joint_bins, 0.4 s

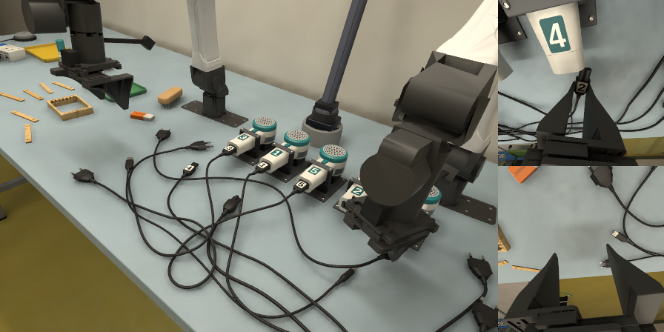R joints -12 7 100 69 89 -11, 331 -363 959, 8 0 -100, 1 100 0, 75. L joints 11 5 118 51 88 -16, 320 255 887, 9 -5 -99, 46 89 0, 19. Camera 755 257 1269, -71 -44 -55, -56 83 6

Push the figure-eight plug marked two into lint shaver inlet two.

128 128 128 128 128 128 255 128 127 125 131 128 131 30
